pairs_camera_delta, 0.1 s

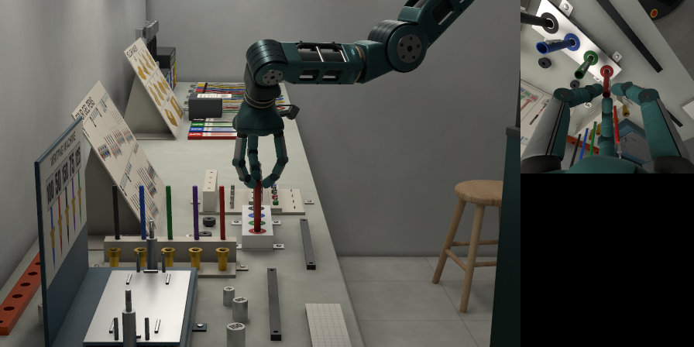R -5 12 1649, -1 97 25, 22 24 -94, 15, tips 0 -16 152, 14 8 152, -13 7 152. Base. Camera 564, 1 -97 -25

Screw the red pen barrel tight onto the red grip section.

position x=+1 y=+0 z=+1 rotation rx=+0.2 ry=-30.2 rz=-7.6 grip=+7 thumb thumb_x=+0 thumb_y=-3 thumb_z=+0 index index_x=+3 index_y=+2 index_z=+0 middle middle_x=-3 middle_y=+1 middle_z=+0 | base forward=+0 left=+0 turn_left=+0.0
